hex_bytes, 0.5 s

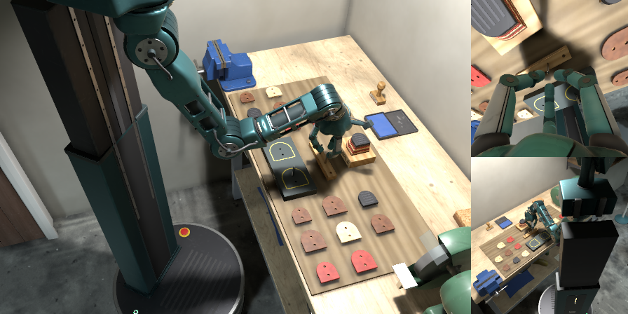R 257 931 848, -1 100 -1, -69 -1 -72, 18, tips 0 -18 152, 15 9 152, -15 9 152. Base. Camera 1870, -1 75 66, 100 1 0

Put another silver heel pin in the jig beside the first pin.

80B7D696E800800800F6E8008598047A97D68018567D1800800800800
